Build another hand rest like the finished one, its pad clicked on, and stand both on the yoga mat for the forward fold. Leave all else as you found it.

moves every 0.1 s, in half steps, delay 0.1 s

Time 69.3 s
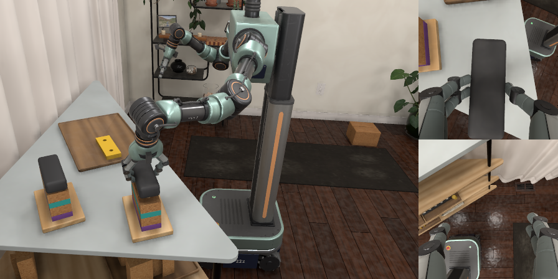C528 R441649718465594500499500600126t500425646i512574647m488574647e523636745 L459641461488594533594500534051t500534645i512465646m488466646e520596499

L501508502
L503508503
L503508503
L503508503
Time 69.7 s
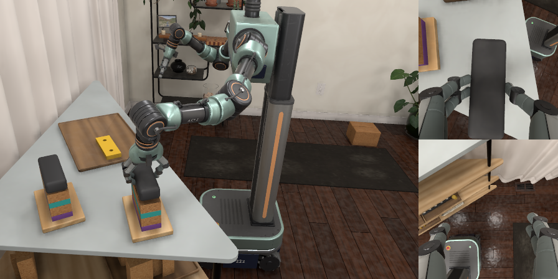C528 R441649718466594500499500600126t500425646i512574647m488574647e523636745 L459644461488594533594500534051t500534645i512465646m488466646e521597499

L501508502
L501508502
L501508502
L503508503
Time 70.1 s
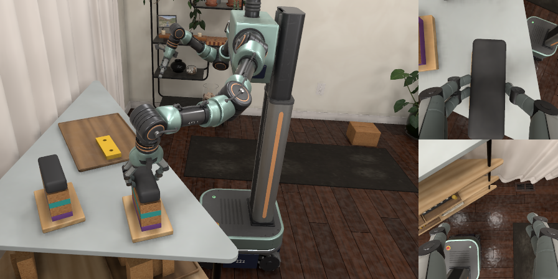C528 R441649718465594500499500600126t500425646i512574647m488574647e523636745 L459646461488594533594501534051t500534645i512465646m488466646e521598500

L501514502
L502518501
L502522501502500499500
L502526501
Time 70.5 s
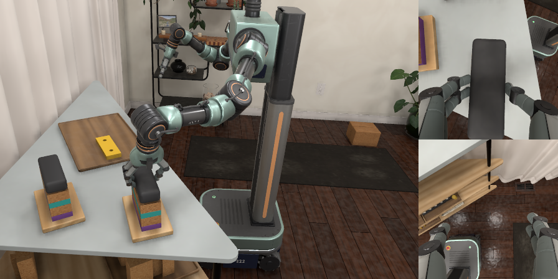C528 R441649718465594500499500600126t500425646i512574647m488574647e523636745 L459646461487594532594501534051t500533644i512465646m488465646e520598500

L502530501
L502534501
L500534500
hold
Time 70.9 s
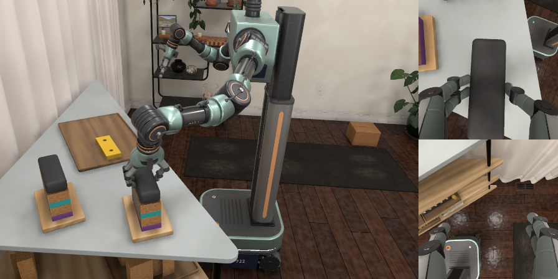C528 R441650719465594499499500600126t500425646i512574647m488574647e523637745 L459646461487594533594501534051t500533644i512465646m488465646e520598500

hold
R481494495500492500500t500504500i500496500m500496500 L500510500
R458490495500482500500t500512500i500488500m500488500 L499484502
R432484500500472500500 L500456506501498498500
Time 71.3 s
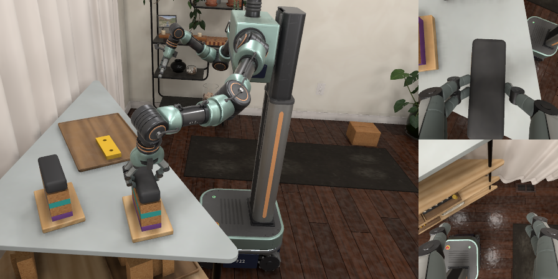C528 R439649718465594498495500600126t500428646i512571647m488571647e522637744 L459646461487594533594501534051t500533644i512465646m488465646e519598500

R415482508502466501500t500510499i500490499m500490499 L501428511500496500500
R410482511500462500500t500507499i500489499m500489499 L505428520499494502500
R414484506500462500500t500506500i500489500m500489500 L502448532500490500500
R416482498499462502500t500506500i500488500m500488500 L492472539499486498500
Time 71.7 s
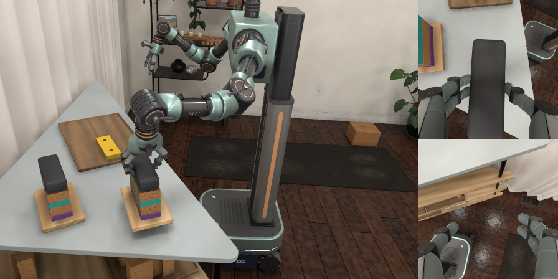C528 R421646718468594490471501596098t500441645i512556646m488556646e506637735 L458636463487594532593500537051t500533644i512465646m488465646e523594498

R417482492501462502500t500506500i500494500m500494500 L475484545499484498500
R423484488501462502500t500508500i500495500m500495500 L456490555499482496500
R430484483499462502500t500508500i500496500m500496500 L440490561500478494500
R437484479499462502500t500500501 L427490572498476491500
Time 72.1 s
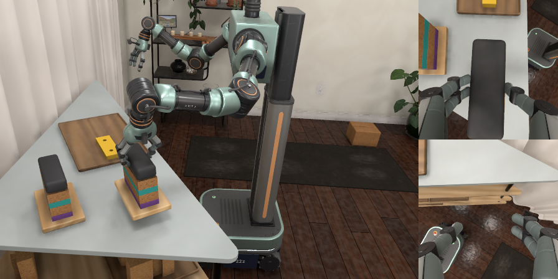C528 R404643716472594481446500584082t500449645i512547646m488547646e490631725 L451634472486594530588498548051t500533644i512465646m488465646e526594497

R444482477499460502500t500513500i500486499m500486499 L419490578496472493500
R451482473500460500500t500503500i500499500m500499500 L418488582493472494500
R457480468500462500500t500503499 L421488585493470496500
R465482462499462502500 L429488589493466496500
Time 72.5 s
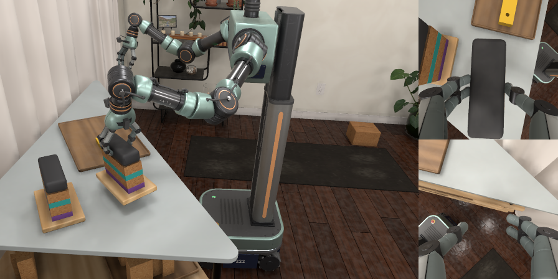C528 R392639709479594474424501565067t500456646i512540646m488540646e477620717 L434633488486596524576495565051t500533644i512465646m488465647e512604505

R469484461501462502500 L442490594494464498500
R473482460501464502500 L463490598494464500500
R480482459499468502500 L486490598493464502500
R487488472500478500500 L510490587495466503500
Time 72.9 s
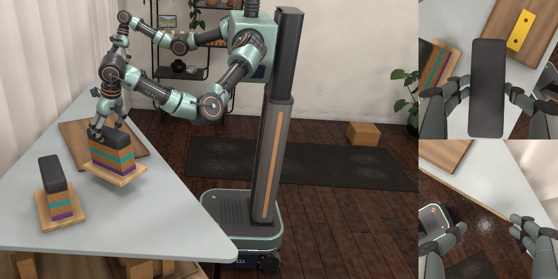C528 R385636700486594469410500543072t500455645i512544646m488544646e469609710 L422632507482597515557498582051t500533644i512465646m488465647e502612514

R493492486500486500500 L528490580497468503500
R499494496 L542490573498470506500
L550490569498472506500
R503498503 L557490567500474506500
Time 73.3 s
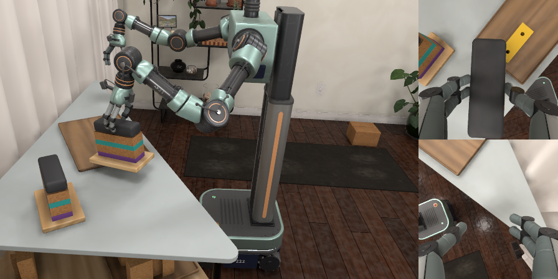C528 R383635697489594468406501534072t500455645i512544646m488544646e466603707 L428632523476597507537502593051t500533644i512465646m488465647e507618514

L562492568500474506500
L565492567502474507500
L567492568504474507500
L569492566504472509500
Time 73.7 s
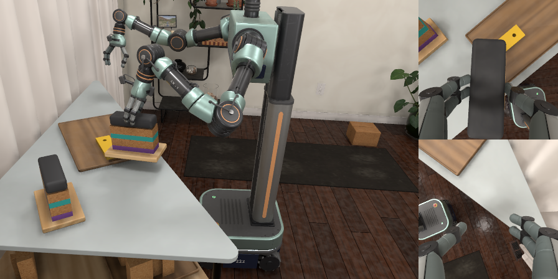C528 R383635697489594468406500534072t500455645i512544646m488544646e466603707 L440631536470595502519503598051t500533644i512465646m488465647e518618509

L564492561504474509500
L548492546504482507500
L527492530503488503500
L511494513502494501500
